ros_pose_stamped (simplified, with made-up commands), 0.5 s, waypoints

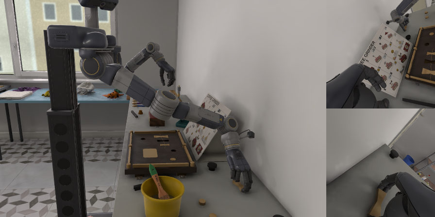R 642 -352 14, 1 0 -100, 16 -99 0, 57, tips 15 11 125, 24 83 126, 6 84 125, -10 40 63, -21 39 56. L 406 266 311, 1 0 -100, -77 64 -1, 21, tips 15 -29 124, 24 -65 126, 7 -65 126, -10 -40 66, -21 -39 60. Base. Camera 241 -1188 555, 10 96 -26, 100 -9 2
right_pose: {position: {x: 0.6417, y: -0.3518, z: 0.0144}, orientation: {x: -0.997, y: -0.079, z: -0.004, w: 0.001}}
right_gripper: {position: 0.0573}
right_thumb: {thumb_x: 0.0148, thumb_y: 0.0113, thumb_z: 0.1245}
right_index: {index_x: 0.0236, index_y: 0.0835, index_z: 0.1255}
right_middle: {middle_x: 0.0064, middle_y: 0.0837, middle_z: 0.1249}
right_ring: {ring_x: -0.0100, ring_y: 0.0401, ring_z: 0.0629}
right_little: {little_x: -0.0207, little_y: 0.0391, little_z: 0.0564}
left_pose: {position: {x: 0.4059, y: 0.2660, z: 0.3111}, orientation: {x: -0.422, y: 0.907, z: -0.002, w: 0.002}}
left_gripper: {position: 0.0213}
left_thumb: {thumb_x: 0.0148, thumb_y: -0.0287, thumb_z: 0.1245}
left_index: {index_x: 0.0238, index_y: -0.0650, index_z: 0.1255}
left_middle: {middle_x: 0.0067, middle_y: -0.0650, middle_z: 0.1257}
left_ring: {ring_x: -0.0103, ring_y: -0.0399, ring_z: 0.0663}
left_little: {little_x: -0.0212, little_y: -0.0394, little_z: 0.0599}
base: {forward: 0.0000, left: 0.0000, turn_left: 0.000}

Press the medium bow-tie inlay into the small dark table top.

right_pose: {position: {x: 0.6398, y: -0.3492, z: 0.0677}, orientation: {x: -0.997, y: -0.081, z: -0.003, w: 0.002}}
right_gripper: {position: 0.0425}
right_thumb: {thumb_x: 0.0169, thumb_y: 0.0349, thumb_z: 0.1206}
right_index: {index_x: 0.0226, index_y: 0.0705, index_z: 0.1245}
right_middle: {middle_x: 0.0064, middle_y: 0.0713, middle_z: 0.1229}
right_ring: {ring_x: -0.0098, ring_y: 0.0409, ring_z: 0.0575}
right_little: {little_x: -0.0207, little_y: 0.0392, little_z: 0.0532}
left_pose: {position: {x: 0.4066, y: 0.2655, z: 0.3111}, orientation: {x: -0.422, y: 0.907, z: -0.002, w: 0.002}}
left_gripper: {position: 0.0211}
left_thumb: {thumb_x: 0.0148, thumb_y: -0.0288, thumb_z: 0.1249}
left_index: {index_x: 0.0233, index_y: -0.0644, index_z: 0.1256}
left_middle: {middle_x: 0.0067, middle_y: -0.0652, middle_z: 0.1257}
left_ring: {ring_x: -0.0104, ring_y: -0.0399, ring_z: 0.0663}
left_little: {little_x: -0.0209, little_y: -0.0394, little_z: 0.0600}
